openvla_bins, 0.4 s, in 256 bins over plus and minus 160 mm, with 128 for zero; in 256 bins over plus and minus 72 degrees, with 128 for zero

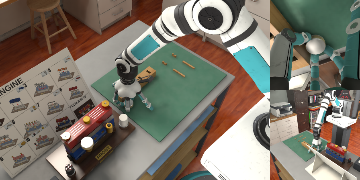R -29 53 1145, -1 62 78, -59 63 -51, 37, tips 0 -26 147, 100 -32 140, 16 22 147, -15 21 147, -106 -34 135. Base. Camera 951, 1 -63 -78

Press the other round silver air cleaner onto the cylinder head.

128 123 121 128 128 128 36 128 128 128 127 128 129 128 128 128 128 128 128 135 130 132 128 128 128
